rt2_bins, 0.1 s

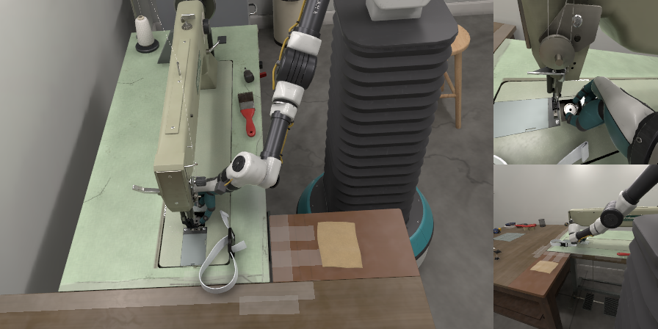R 455 -598 6, 30 -29 -91, -50 -86 11, 15, tips 18 26 124, 15 68 126, 7 44 67, -10 42 60, -22 40 54. Camera 1319 -397 1081, -70 -4 -71, 1 100 -7

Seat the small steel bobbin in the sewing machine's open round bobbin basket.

0 127 128 131 128 128 128 201 128 127 128 128 128 128 128 128 128 128 128 128 128 128 128
